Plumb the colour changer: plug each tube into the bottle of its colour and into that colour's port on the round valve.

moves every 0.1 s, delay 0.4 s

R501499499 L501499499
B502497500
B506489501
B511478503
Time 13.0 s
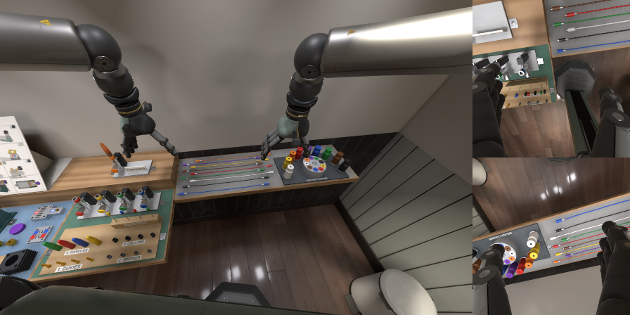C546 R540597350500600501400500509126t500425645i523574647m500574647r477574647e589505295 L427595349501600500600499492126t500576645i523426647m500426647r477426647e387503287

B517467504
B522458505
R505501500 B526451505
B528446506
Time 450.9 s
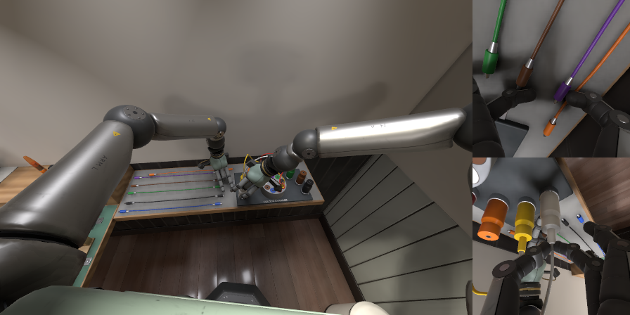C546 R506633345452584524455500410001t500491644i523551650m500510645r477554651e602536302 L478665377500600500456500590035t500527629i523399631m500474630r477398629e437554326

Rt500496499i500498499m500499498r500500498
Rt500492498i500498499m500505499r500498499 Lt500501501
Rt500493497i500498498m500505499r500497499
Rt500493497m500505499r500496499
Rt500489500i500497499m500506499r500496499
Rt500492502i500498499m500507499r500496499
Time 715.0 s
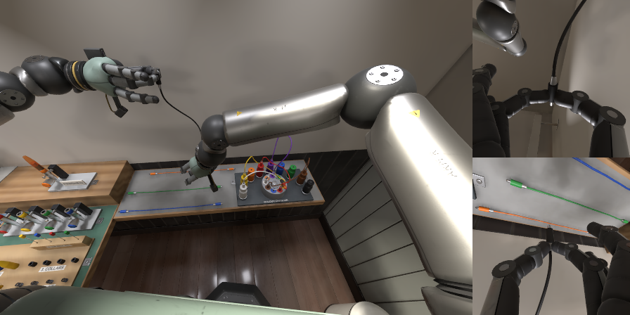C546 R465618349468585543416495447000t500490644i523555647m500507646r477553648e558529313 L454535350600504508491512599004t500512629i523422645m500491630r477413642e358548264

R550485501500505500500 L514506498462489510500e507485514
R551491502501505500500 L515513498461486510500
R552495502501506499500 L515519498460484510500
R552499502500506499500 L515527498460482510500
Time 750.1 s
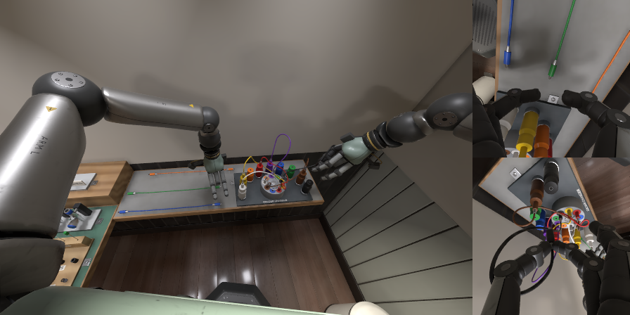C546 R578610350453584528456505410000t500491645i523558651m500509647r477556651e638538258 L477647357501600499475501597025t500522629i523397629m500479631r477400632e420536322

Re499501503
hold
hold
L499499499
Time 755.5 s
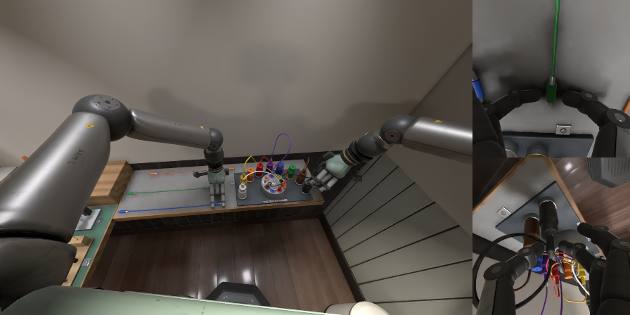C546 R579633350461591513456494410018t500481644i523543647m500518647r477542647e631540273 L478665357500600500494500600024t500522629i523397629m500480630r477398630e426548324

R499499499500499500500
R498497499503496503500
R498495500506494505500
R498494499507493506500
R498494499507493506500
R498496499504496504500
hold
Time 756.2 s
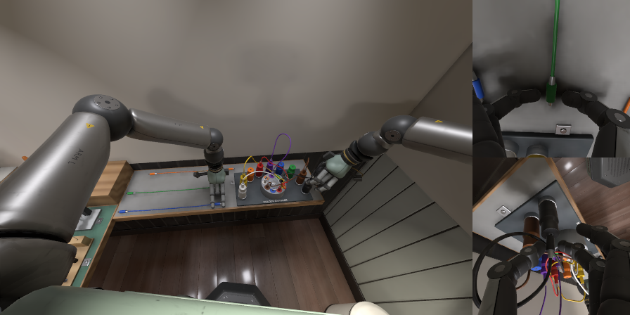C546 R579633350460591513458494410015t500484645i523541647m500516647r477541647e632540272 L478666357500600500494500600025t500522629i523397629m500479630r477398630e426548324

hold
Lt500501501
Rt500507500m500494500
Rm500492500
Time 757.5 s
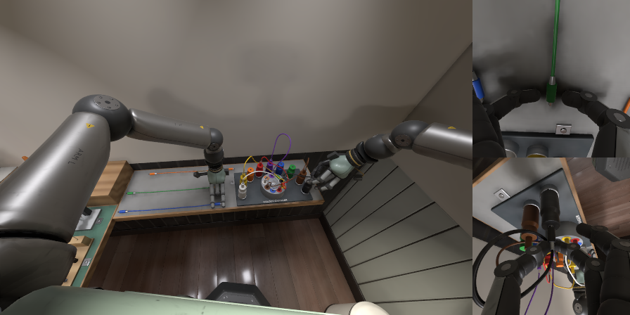C546 R578631350450585517467500406003t500490646i523541647m500511647r477541647e634542268 L478665357500600500494500600025t500522629i523397629m500479630r477398630e426548324

Lt500501500
hold
hold
R499501499
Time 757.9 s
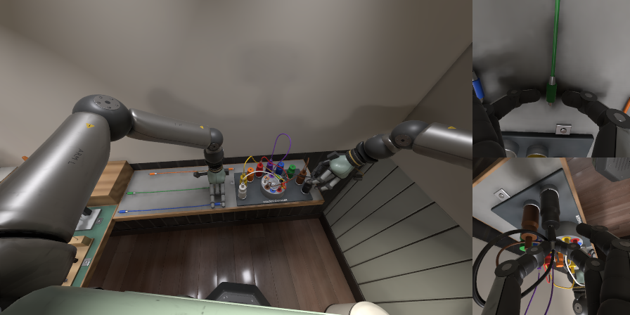C546 R578631350450585517467500406002t500491645i523541647m500511647r477541647e634542268 L478665357500600500494500600025t500522629i523397629m500479630r477398630e426548324

R499503499
R499505499
R500507499500500500500t500499501m500494499
R500507499t500498502m500491498 Lr500498498
Rt500497502
Rm500490497 Lt500499500
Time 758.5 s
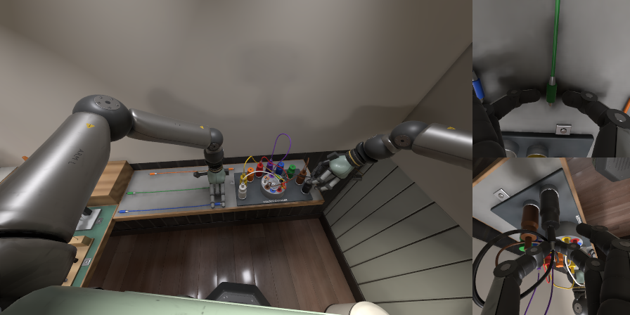C546 R578631351450585518467500406002t500491644i523541647m500511646r477541647e634542268 L478666357500600500494500600026t500523629i523397629m500479630r477398630e427548325

Rt500503500m500490497
Rt500507498m500490496
Lm500501500
R500508497
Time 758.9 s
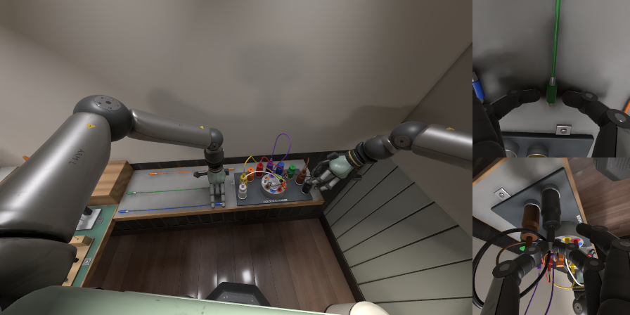C546 R578631351450584518467501405003t500487646i523541647m500508646r477541647e634543269 L478666358500600500494500600026t500523629i523397629m500479630r477398630e427548325

R500509497
R500511497
R500512497t500506497m500498500
Rt500509495m500497499
Rt500512494m500495499
Rt500514494m500491498
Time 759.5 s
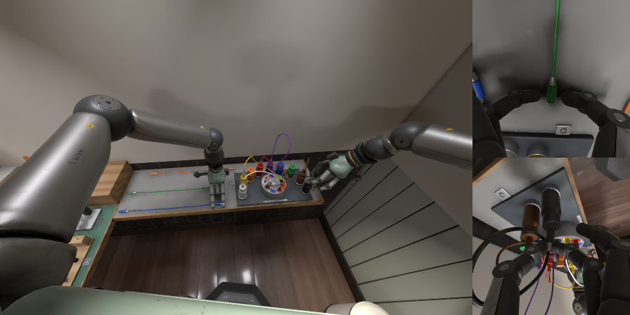C546 R578631351450584518467501405003t500487646i523541647m500507646r477541647e635543269 L478666358500600500494500600024t500522629i523397629m500480630r477398630e427548325

Rt500515494 Lm500499501
Rt500514496m500489496 Lt500501501
hold
hold
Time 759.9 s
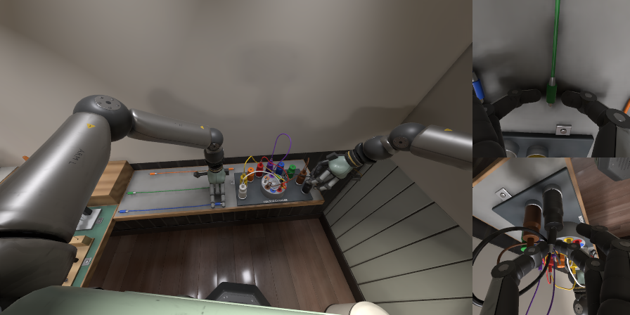C546 R578632352450584519467501406005t500489644i523541647m500511647r477541647e634543269 L478666358500600500494500600024t500522629i523397629m500480630r477398630e427548325

Lt500501500
hold
R500507494
R500504494 Lt500501500
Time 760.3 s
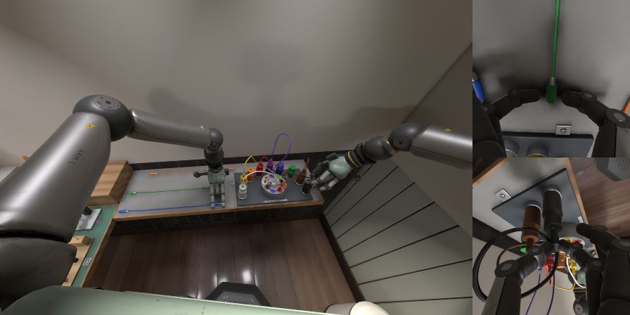C546 R579632352450584519467501406004t500495643i523541647m500516649r477541647e634543269 L478666358500600500494500600024t500522629i523397629m500480631r477398630e427548325

R500502494
R499500494
R499499494
hold
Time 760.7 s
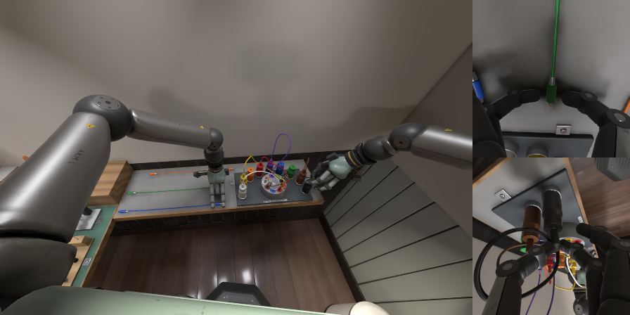C546 R579632351450584518467501406004t500495643i523541647m500517649r477541647e635543268 L478666357500600500494500600025t500522629i523397629m500480631r477398630e427548325

hold
hold
hold
Lt500499500
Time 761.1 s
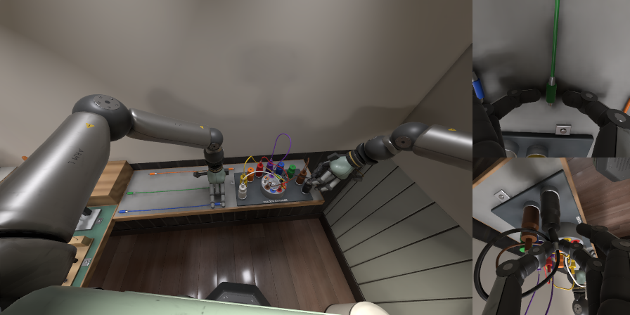C546 R579631350450585518467501406003t500495643i523541647m500516649r477541647e635543267 L478665357500600500494500600025t500522629i523397629m500479630r477398630e426547324

Rt500492501m500501498
Rt500489501m500505499
Rt500490500m500505499
Rt500490500m500501498
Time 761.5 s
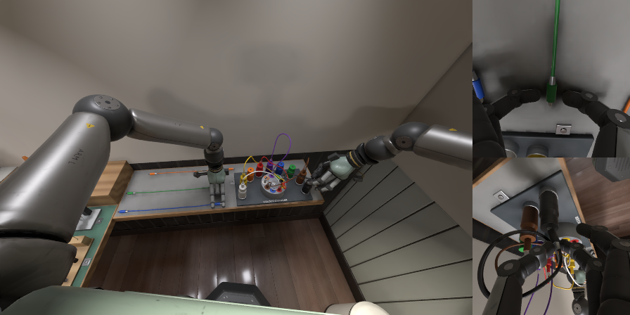C546 R579631350450585518467500406003t500496643i523541647m500517649r477541647e635543267 L478665357500600500494500600025t500523629i523397629m500480631r477398630e427548325

Rt500497500m500497498
Rt500501501m500496499
hold
Rt500503500
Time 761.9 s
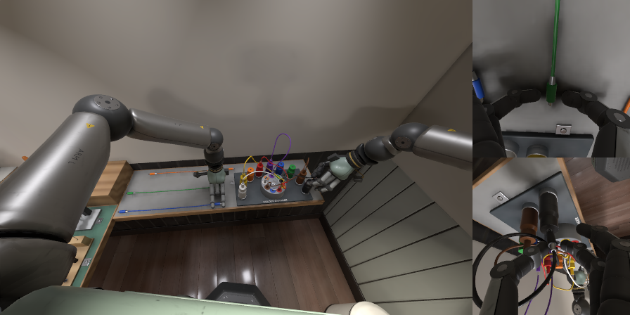C546 R579632350450585517467500406015t500487644i523541647m500521648r477541647e635543267 L478665357500600500494500600025t500522629i523397629m500479630r477398630e426548324

Rt500503500
Rt500504499
Rt500505499
Rt500501500
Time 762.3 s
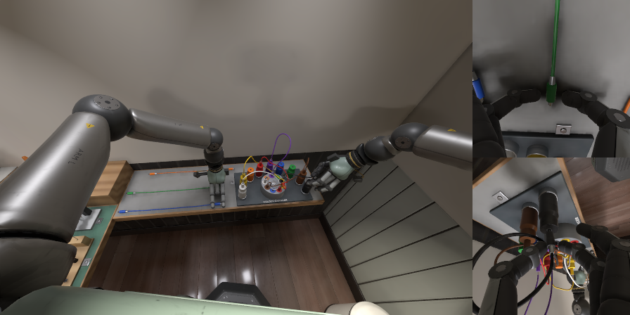C546 R578632350450585517467500406013t500486644i523541647m500517647r477541647e635543267 L478665357500600500494500600025t500522629i523397629m500479631r477398630e426548324

Rt500498501m500499500
Rt500499502m500493500
Rt500500503m500494501
Rt500502502m500494501
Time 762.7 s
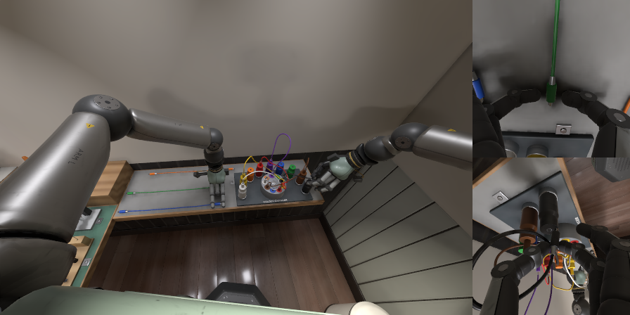C546 R578632350450585517467500406009t500490644i523541647m500517647r477541647e635543267 L478665357500600500494500600025t500522629i523397629m500479631r477398630e426548324

Rt500505500m500493499
Rt500508498m500492499
Rt500510495
Rt500511493
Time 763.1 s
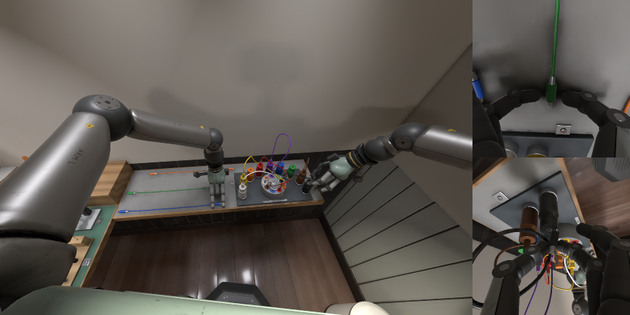C546 R578632350450585517467500406009t500487646i523541647m500514648r477541647e635543267 L478665357500600500494500600025t500522629i523397629m500479631r477398630e426548324

Rt500509493
hold
hold
Rt500495503
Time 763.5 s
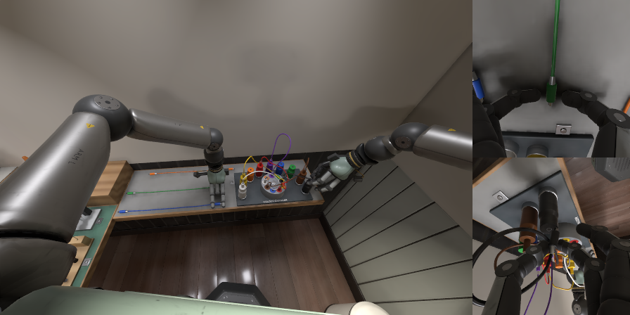C546 R579632350450585517467500406006t500491646i523541647m500514649r477541647e635543267 L478665357500600500494500600025t500522629i523397629m500479631r477398630e427548325

hold
hold
Rt500497502 Lm500500501
hold
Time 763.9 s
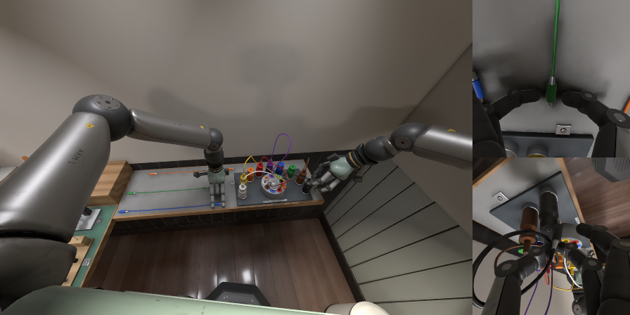C546 R579632350450585517467500406000t500497641i523541647m500509648r477541647e635543267 L478665357500600500494500600025t500522629i523397629m500479630r477398630e426548324

hold
Rt500489500m500506499
hold
Rt500491500
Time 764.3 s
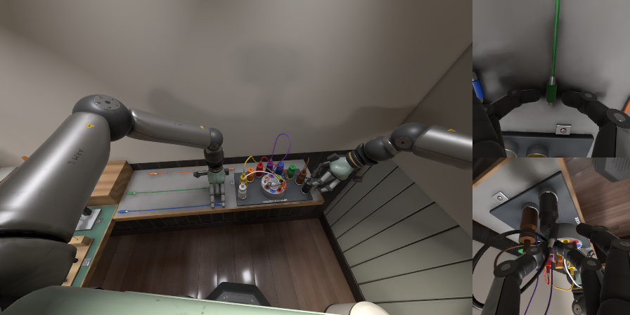C546 R578632350450585517467500406000t500491644i523541647m500507648r477541647e635543267 L478665357500600500494500600025t500522629i523397629m500480631r477398630e426548324

Rm500506499
Rm500506500 Lm500499501
hold
hold
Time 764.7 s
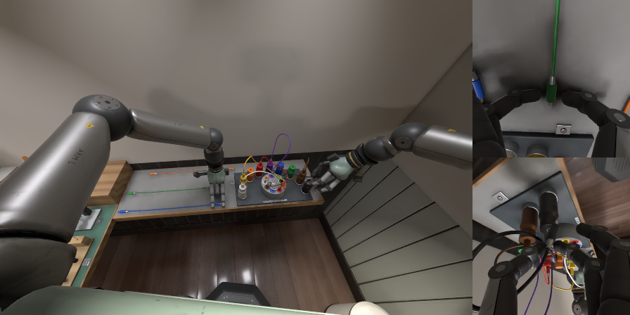C546 R578632350450585517467500406010t500483645i523541647m500511647r477541647e635543267 L478665357500600500494500600024t500522629i523397629m500480631r477398630e426548324

hold
hold
R500498498499500498500
R502497498498500496500
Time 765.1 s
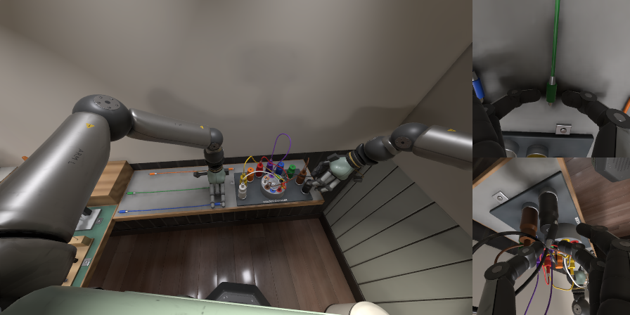C546 R578632350450585517467500406019t500481645i523541647m500517647r477541647e635543267 L478665357500600500494500600025t500522629i523397629m500480631r477398630e426548324

R502496498498500494500
R503496498498500493500
R502497498498500493500
R501498498499500495500
R500498499499500497500
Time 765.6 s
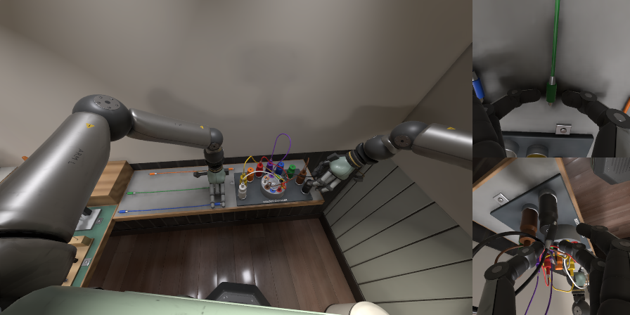C546 R579632349452586516467499406019t500481645i523541647m500518647r477541647e634542268 L478665357500600500494500600025t500522629i523397629m500479631r477398630e426548324

hold
hold
R499499499
R499498499
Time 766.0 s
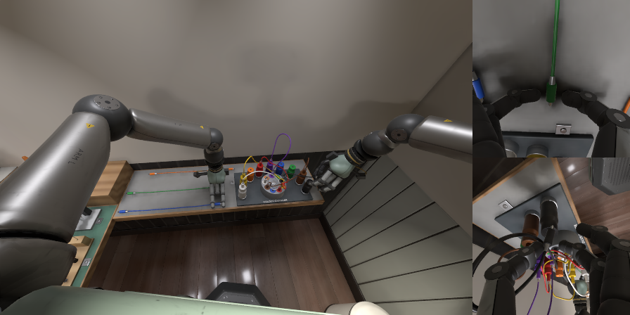C546 R581631349460591514467500406019t500481645i523541647m500518647r477541647e633540270 L478665357500600500494500600025t500522629i523397629m500479631r477398630e427548324

R499497499
R499495499
R499494499
R499495499
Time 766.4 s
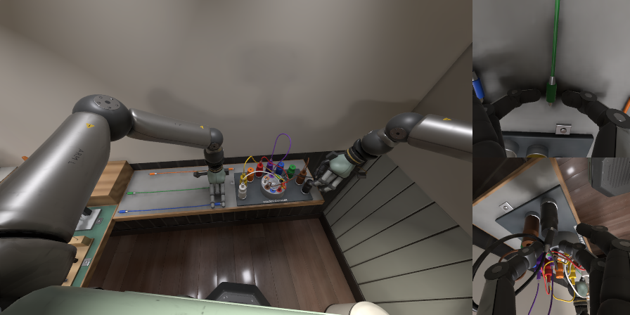C546 R581631349461591513467500406019t500480645i523541647m500518647r477541647e632539271 L478665357500600500494500600025t500522629i523397629m500479631r477398630e426548324

R499497499
hold
Lm500499500
hold
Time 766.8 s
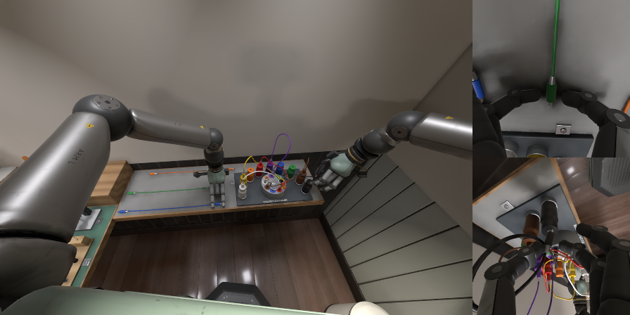C546 R581629349461591513467500406020t500480645i523541647m500518647r477541647e632539270 L478665357500600500494500600025t500522629i523397629m500479631r477398630e426548324

hold
R498498499501500501500
R497498499501500502500 Lt500501500m500500501
R497498499501500503500
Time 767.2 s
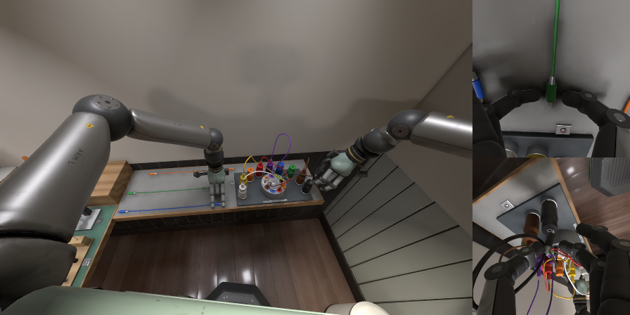C546 R581629349461591513467500406020t500480645i523541647m500518647r477541647e632539270 L478665357500600500494500600025t500522629i523397629m500479631r477398630e426548324

R497498500501500503500
R498498500501500503500
R498498499501500503500
hold
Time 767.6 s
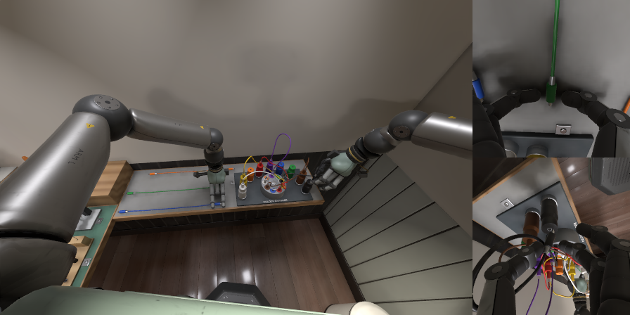C546 R580628349460590514467500406020t500480645i523541647m500518647r477541647e633539270 L478666357500600500494500600025t500522629i523397629m500479630r477398630e426548324

hold
hold
R499500502
R500502504
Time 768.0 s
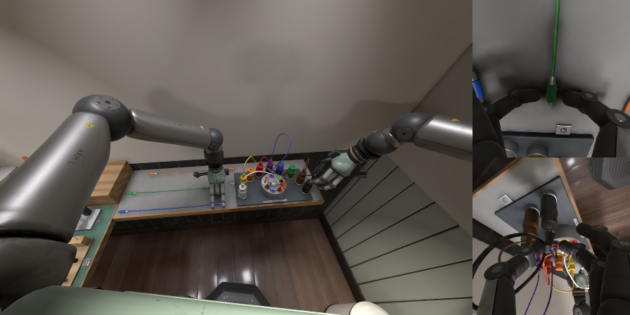C546 R580628349455588515467500406020t500480645i523541647m500518647r477541647e634540268 L478665357500600500494500600025t500522629i523397629m500480631r477398630e426548324

R500504503
R500504501
R499504500e498499505
R499503499e498498504
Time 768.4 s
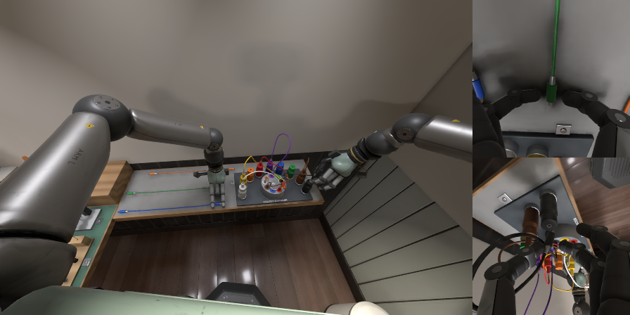C546 R580628350455588515467500406020t500480645i523541647m500518647r477541647e634540269 L478665357500600500494500600025t500522629i523397629m500480631r477398630e426548325

hold
hold
hold
hold
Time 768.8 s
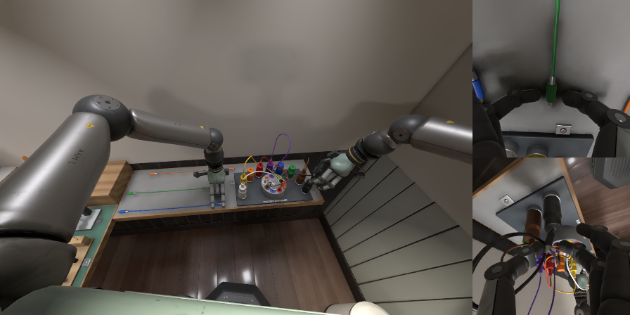C546 R580630351455588515467500406020t500480645i523541647m500518647r477541647e633541270 L478666357500600500494500600025t500522629i523397629m500480631r477398630e426547324

hold
hold
hold
hold
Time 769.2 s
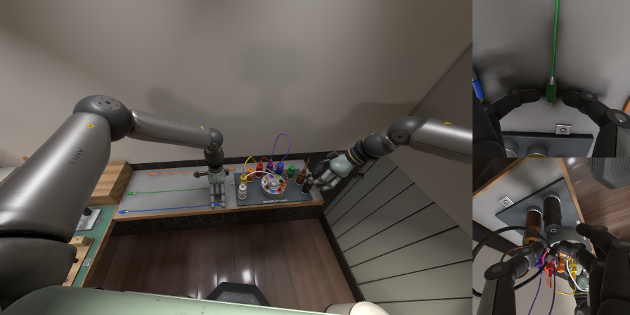C546 R580631351455588515467500406020t500480645i523541647m500518647r477541647e633541270 L478666357500600500494500600025t500523629i523397629m500480631r477398630e427548324

hold
hold
Lm500499501
hold
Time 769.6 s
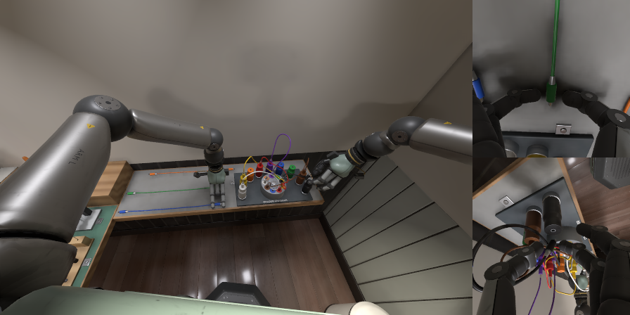C546 R580631351455588515467500406020t500480645i523541647m500518647r477541647e633541270 L478666357500600500494500600025t500523629i523397629m500480631r477398630e426548324

hold
hold
hold
hold
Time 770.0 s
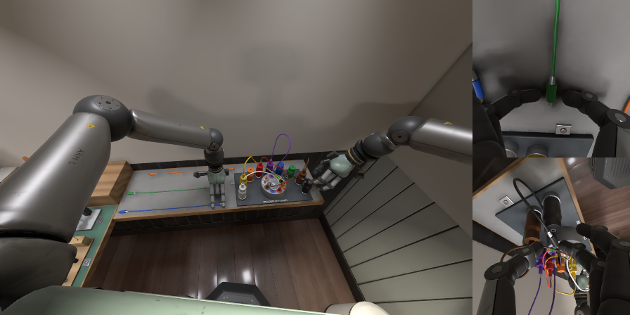C546 R580631351455588515467500406020t500480645i523541647m500518647r477541647e633541270 L478666357500600500494500600025t500523629i523397629m500480631r477398630e426548324

hold
hold
hold
hold
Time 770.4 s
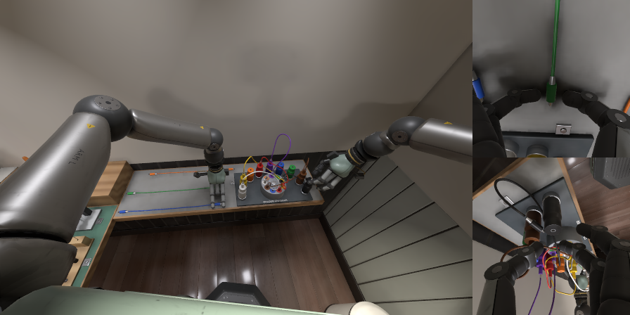C546 R580631351455588515467500406020t500480645i523541647m500518647r477541647e633541270 L478666357500600500494500600025t500523629i523397629m500480631r477398630e426548324

hold
hold
hold
hold
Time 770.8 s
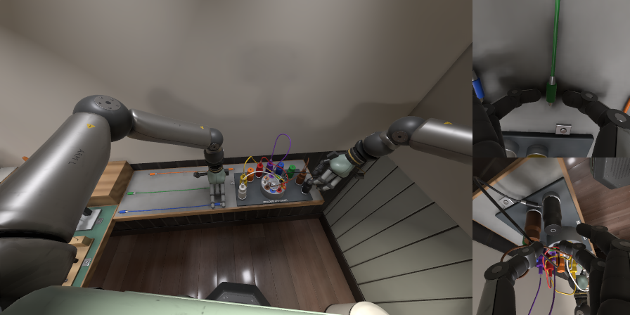C546 R580631351455588515467500406020t500480645i523541647m500518647r477541647e633541270 L478666357500600500494500600025t500523629i523397629m500480631r477398630e426548324

hold
hold
hold
Lm500498501
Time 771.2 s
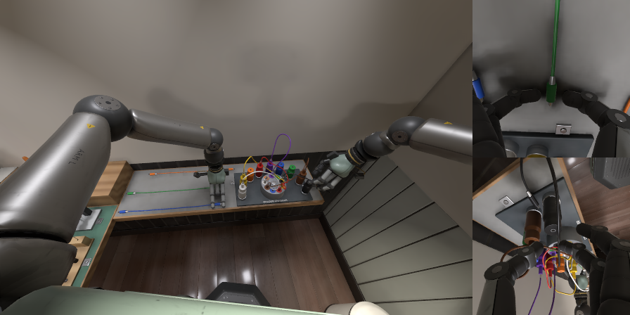C546 R580631351455588515467500406020t500480645i523541647m500518647r477541647e633541270 L478666357500600500494500600025t500523629i523397629m500480631r477398630e426548324

hold
hold
hold
R500500492501503500500
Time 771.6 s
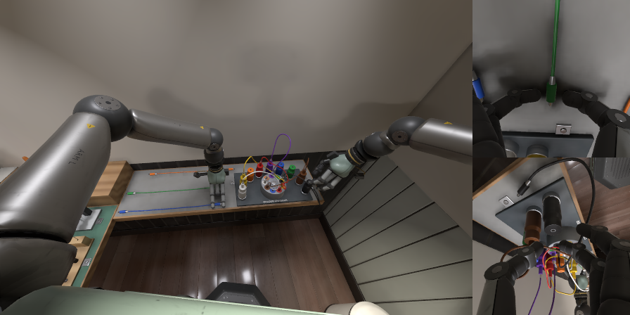C546 R580631351455588515467500406020t500480645i523541647m500518647r477541647e633541270 L478666357500600500494500600025t500523629i523397629m500480631r477398630e426548324

R502502485501506501500
R504506478501509502500 Lm500499501
R505511474501511502500
R503516478501511502500
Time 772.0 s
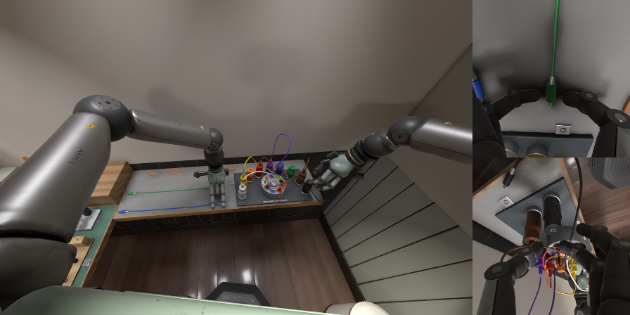C546 R580631351455588515467500406020t500480645i523541647m500518647r477541647e633541270 L478666357500600500494500600025t500523629i523397629m500479631r477398630e426548324

R501520484501509502500
R500522488501507501500
R500521490501506501500
R500518491501505501500
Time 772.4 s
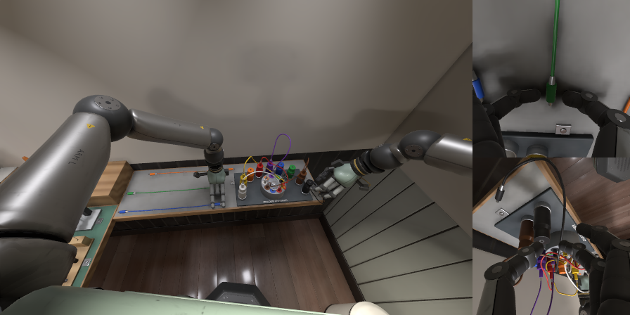C546 R582634343456587522455500411020t500480645i523541647m500518647r477541647e638545259 L478666357500600500494500600026t500523629i523397629m500479630r477398630e426548324

R500515492501504501500
R500508495 Lm500500501
R499501498500501500500
R499499499
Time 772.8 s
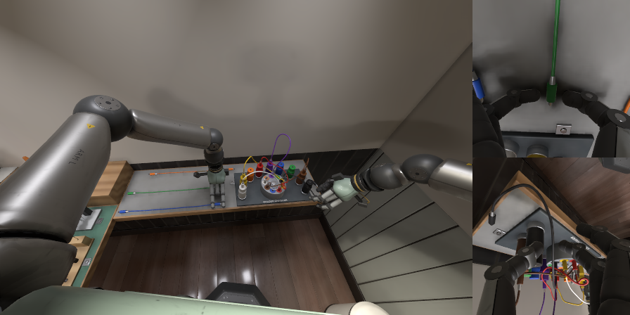C546 R583644337457585529445500416020t500480645i523541647m500518647r477541647e641550252 L478666357500600500494500600026t500523629i523397629m500479631r477398630e426548325

hold
R499500499
R496504501
R494509504
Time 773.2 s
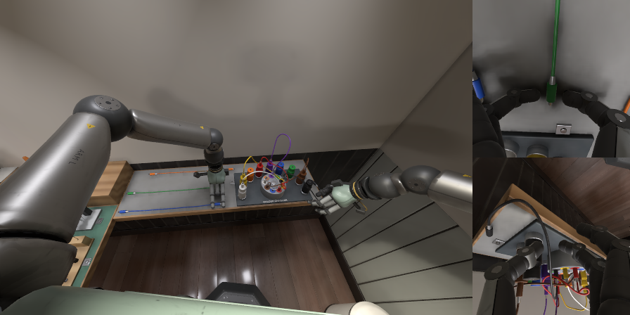C546 R583648336457585531442500418020t500480645i523541647m500518647r477541647e641552251 L478666357500600500494500600026t500523629i523397629m500479631r477398630e426548325

R493512505 Lm500500501
R493512505
R493511504
R494509503
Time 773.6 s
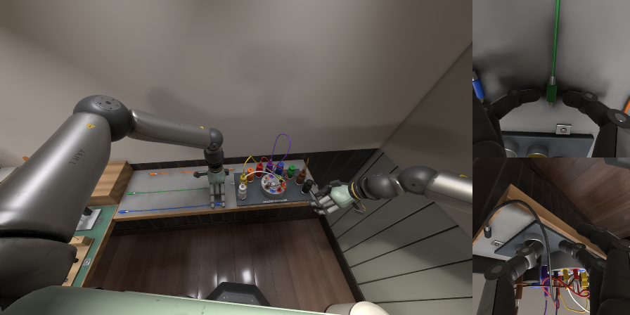C546 R582650336457585531442500419020t500480645i523541647m500518647r477541647e641552252 L478666357500600500494500600026t500523629i523397629m500479631r477398630e426548325

R496505501500501500500 Lm500501500
hold
hold
hold
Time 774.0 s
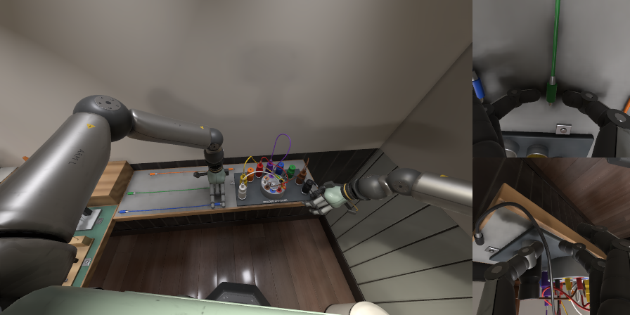C546 R580655338457585531442500419020t500480645i523541647m500518647r477541647e639553257 L478666357500600500494500600026t500523629i523397629m500479631r477398630e427548325

Rt500512499m500492499
Lm500501501
Rm500491498
Rm500491498
Rt500502500
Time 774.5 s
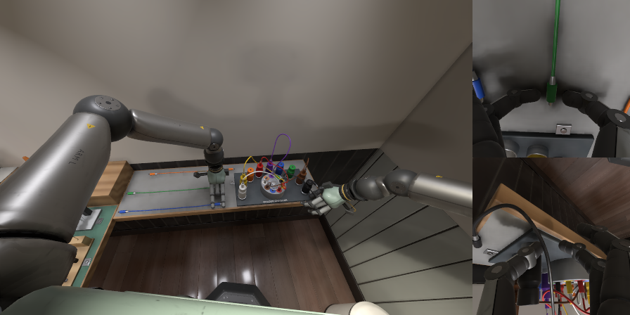C546 R579656339457585531441500419019t500481645i523541647m500518647r477541647e639554258 L478666357500600500494500600026t500523629i523397629m500479631r477398630e427548325

Rm500496499
hold
hold
hold
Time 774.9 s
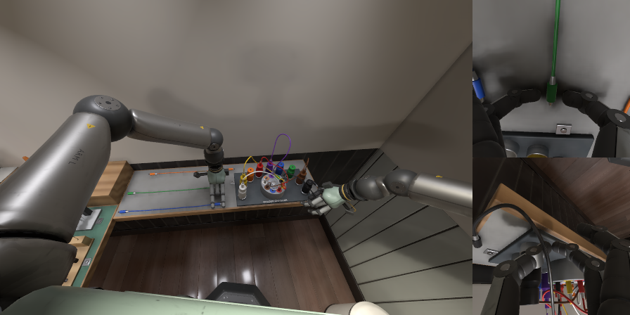C546 R579656339457585531441500419000t500491644i523541647m500507645r477541647e639554258 L478666357500600500494500600025t500523629i523397629m500480631r477399630e426548325

R503489496
R507478492
R510472488 Lm500501500
R510472486 L499500499
R510474482
R509477477
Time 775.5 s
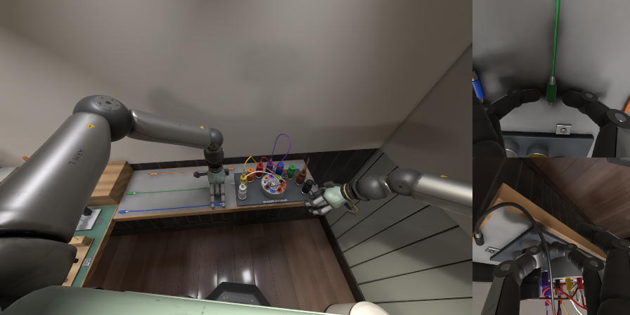C546 R580655338457585531441500419000t500491644i523541647m500506645r477541647e640554257 L478666357500600500494500600025t500523629i523397629m500479631r477399630e427548324

R507484472
R504491470 Lm500499500
R499503475
R493514482
